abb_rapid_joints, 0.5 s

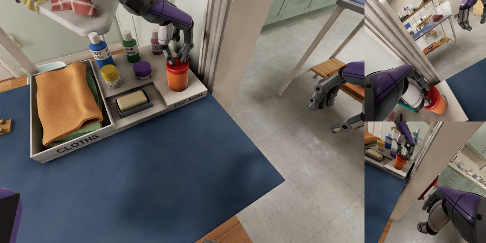R joints 113 87 -61 144 80 -71 39, 405 -228 122, 0 0 -100, 94 35 0, 34, tips 15 22 124, 21 71 126, 4 71 125, -12 72 122. L joints -27 136 65 108 99 -42 14, 544 71 115, 0 -1 -100, -66 75 -1, 9, tips 15 -33 124, 24 -58 125, 6 -57 125, -10 -43 55. Torso joints 267. Base. Head 8 56. Camera 197 10 356, 55 8 -83, 14 -99 0
T_ROB_R: MoveAbsJ [113.3,87.0,-60.6,143.7,80.3,-70.7,39.2], vmax, fine, tool0;
T_ROB_R: g_MoveTo 33.8;
T_ROB_R: Set_thumb [14.9,22.3,124.4];
T_ROB_R: Set_index [20.9,70.9,125.6];
T_ROB_R: Set_middle [3.9,71.4,125.5];
T_ROB_R: Set_ring [-12.2,71.7,121.7];
T_ROB_L: MoveAbsJ [-26.6,136.1,64.9,108.2,99.2,-42.3,13.7], vmax, fine, tool0;
T_ROB_L: g_MoveTo 9.3;
T_ROB_L: Set_thumb [15.1,-33.0,123.7];
T_ROB_L: Set_index [23.8,-58.0,125.1];
T_ROB_L: Set_middle [6.1,-56.6,124.8];
T_ROB_L: Set_ring [-10.0,-43.2,55.2];
Set_torso [266.8];
Set_base [0.0,0.0,0.0];
Set_head [7.9,56.0];

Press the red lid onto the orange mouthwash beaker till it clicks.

T_ROB_R: MoveAbsJ [113.3,87.0,-60.6,143.7,80.4,-70.6,39.1], vmax, fine, tool0;
T_ROB_R: Set_thumb [14.8,21.6,124.5];
T_ROB_R: Set_index [20.9,70.8,125.7];
T_ROB_R: Set_middle [3.9,71.6,125.6];
T_ROB_R: Set_ring [-12.4,71.2,121.9];
T_ROB_L: MoveAbsJ [-26.5,136.8,64.8,108.2,99.0,-42.1,14.5], vmax, fine, tool0;
T_ROB_L: g_MoveTo 0.0;
T_ROB_L: Set_thumb [15.9,-47.9,118.8];
T_ROB_L: Set_index [22.1,-50.5,122.8];
T_ROB_L: Set_middle [5.8,-50.3,121.8];
Set_head [7.9,55.9];
